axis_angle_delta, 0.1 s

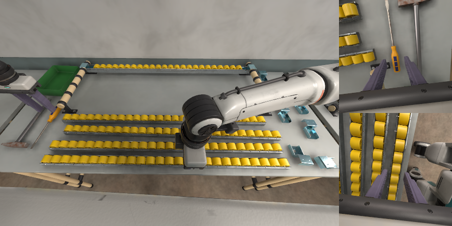R 286 -50 61, -1 0 -100, -100 -3 1, 47. L 472 567 60, 1 0 -100, -1 100 0, 50. Base. Head 3 54. Camera 143 4 525, 58 3 -81, 5 -100 0

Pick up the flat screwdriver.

right position: 0.0 0.0 0.0
left position: 0.0 -0.1 -2.6; gripper: 5.0
base: 0.0 0.0 0.0
head: 0.1 0.0
